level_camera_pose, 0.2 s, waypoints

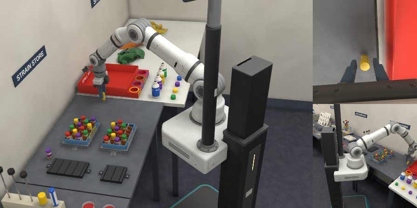R -345 1141 1762, 0 100 1, 23 -1 97, 37. Base. Camera 1190, -2 57 82, 100 4 0
R414785691500600501523499597037 B500500500

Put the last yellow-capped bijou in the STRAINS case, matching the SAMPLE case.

R414785691500600501523499597016
